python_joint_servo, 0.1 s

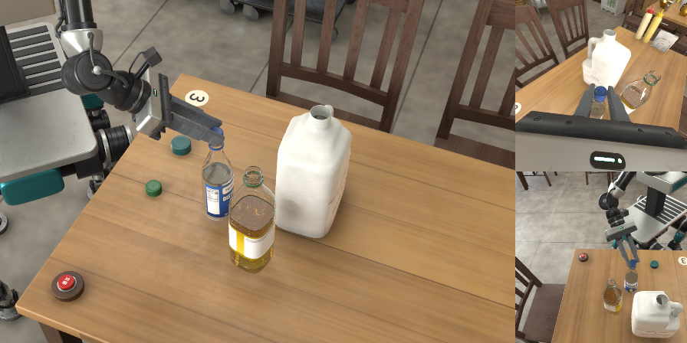R joints -42 55 -35 93 -76 -62 -127, 588 368 251, 20 76 -62, 97 -25 1, 31. Torso joints 276. Camera 1453 68 1205, -59 27 -76, 39 92 2
arm.servo_j([-0.733, 0.966, -0.616, 1.628, -1.329, -1.090, -2.223])
arm.gripper.move(0.031)
torso.move(0.276)

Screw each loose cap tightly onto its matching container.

arm.servo_j([-0.731, 0.974, -0.612, 1.627, -1.322, -1.088, -2.230])
arm.gripper.move(0.000)
